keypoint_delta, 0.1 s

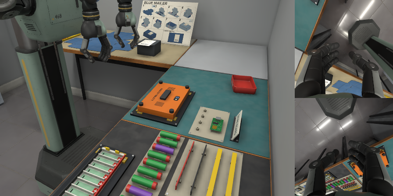R -201 299 835, 1 100 0, 80 -1 60, 25, tips 0 -22 145, 23 20 147, 0 20 147, -23 20 147. L -97 303 1029, 0 100 0, -99 0 -12, 25, tips 0 22 145, 23 -20 146, 0 -20 146, -23 -20 146. Base. Camera 467, -1 50 86, 100 1 0

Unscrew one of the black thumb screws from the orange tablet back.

R500500501496500498503500503t500499500i500500500m500500500r500500500 L500500501495500500504501501t500500499i500500500m500500500r500500500 B517494503
